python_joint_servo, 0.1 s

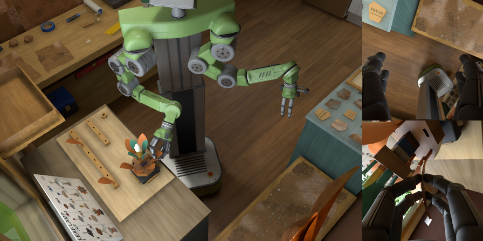R joints -42 -62 51 108 -25 -102 -20, 367 -220 171, 67 -52 -53, 18 80 -57, 0, tips 19 -6 146, 18 8 146, -18 7 146, -18 -7 146. L joints 65 -47 96 66 134 129 -152, 235 534 210, 9 18 -98, 77 -64 -5, 126, tips 18 74 147, 18 -74 147, -18 -74 147, -18 74 147. Torso joints 822. Base. Camera 1203 -167 1540, -60 7 -80, 19 98 -6
right.servo_j([-0.738, -1.087, 0.884, 1.879, -0.442, -1.786, -0.356])
right.gripper.move(0.000)
right.move_thumb(0.019, -0.006, 0.146)
right.move_index(0.018, 0.008, 0.146)
right.move_middle(-0.018, 0.007, 0.146)
right.move_ring(-0.018, -0.007, 0.146)
left.servo_j([1.139, -0.826, 1.682, 1.146, 2.330, 2.255, -2.651])
left.gripper.move(0.126)
left.move_thumb(0.018, 0.074, 0.147)
left.move_index(0.018, -0.074, 0.147)
left.move_middle(-0.018, -0.074, 0.147)
left.move_ring(-0.018, 0.074, 0.147)
torso.move(0.822)
base.move(0.000, 0.000, 0.000)

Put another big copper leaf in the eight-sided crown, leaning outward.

right.servo_j([-0.736, -1.063, 0.849, 1.897, -0.438, -1.790, -0.362])
right.move_thumb(0.019, -0.007, 0.146)
right.move_middle(-0.018, 0.008, 0.146)
left.servo_j([1.138, -0.827, 1.680, 1.146, 2.334, 2.249, -2.646])
torso.move(0.823)
base.move(0.000, 0.000, 0.001)
